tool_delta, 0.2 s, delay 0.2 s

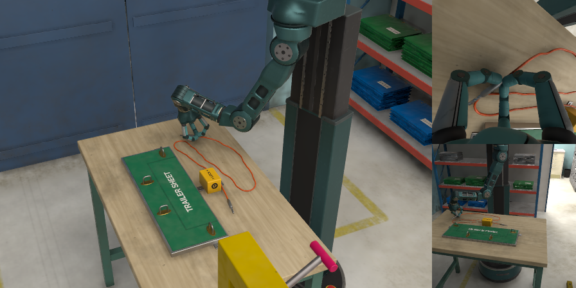R -72 1307 1989, 34 94 -4, 28 -14 -95, 4, tips 0 -13 136, 5 3 133, -10 6 136. Base. Camera 2148, 0 56 83, 100 0 0

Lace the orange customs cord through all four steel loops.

R486526496512505468496t500504498i500500500m505497496 B500500500
